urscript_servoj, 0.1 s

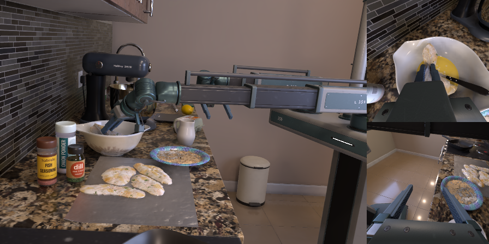R joints 19 32 38 61 -100 84, 522 -113 137, 10 87 -48, 99 -12 0, 80. L joints -10 214 214 41 -63 -62, 950 -128 91, 34 -66 -67, -88 -47 1, 14. Torso joints 672. Camera 1193 1077 419, -39 -89 -23, -92 38 7
servoj([0.3247, 0.032, 0.038, 1.0661, -1.7536, 1.4727]) # right
rq_move(0) # right
servoj([-0.1707, 0.214, 0.214, 0.7228, -1.1012, -1.0867]) # left
rq_move(210) # left
set_torso([0.672])

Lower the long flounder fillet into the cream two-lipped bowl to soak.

servoj([-0.1946, 0.221, 0.221, 0.6190, -1.1274, -1.0303]) # left
rq_move(216) # left
